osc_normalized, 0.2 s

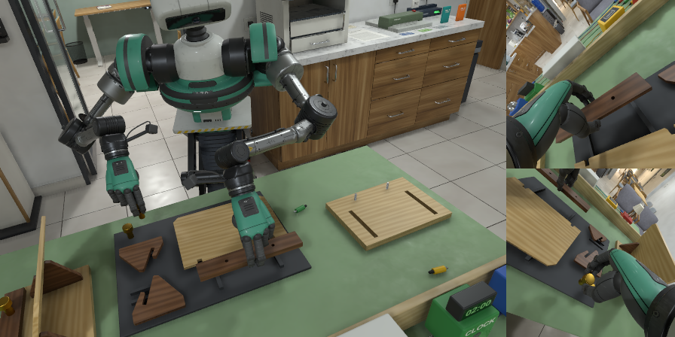R 478 -162 96, 0 0 -100, 94 34 -1, 19, tips 16 31 124, 24 65 125, 6 65 125, -10 42 56, -22 42 51. L 656 132 82, 0 0 -100, -94 -34 0, 35, tips 15 -22 124, 23 -71 125, 6 -72 125, -10 -43 56, -22 -42 51. Base. Camera 1197 178 665, -83 -3 -55, 1 100 -8

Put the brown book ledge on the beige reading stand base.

[0.022, -0.015, 0.051, 0.010, 0.011, 0.041, 0.91, 0.000, 0.000, 0.000, 0.000, 0.000, 0.000, 0.000, 0.000, 0.000, 0.000, 0.000, 0.000, 0.000, 0.000, 0.000, -0.038, 0.047, 0.002, 0.000, 0.000, 0.000, 0.58, 0.000, 0.000, 0.000, 0.000, 0.000, 0.000, 0.000, 0.000, 0.000, 0.000, 0.000, 0.000, 0.000, 0.000, 0.000, 0.000, 0.000, 0.000]
